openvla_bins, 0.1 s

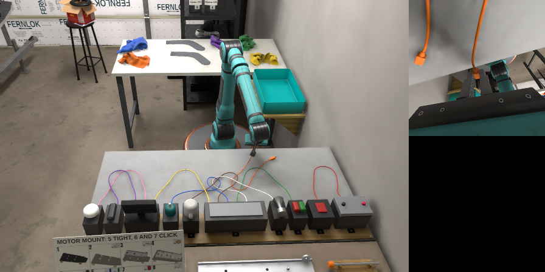R 262 53 1739, 2 32 95, -100 -5 4, 13. Camera 1209, 1 -76 -65

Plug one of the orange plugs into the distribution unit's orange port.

128 126 115 131 145 143 0
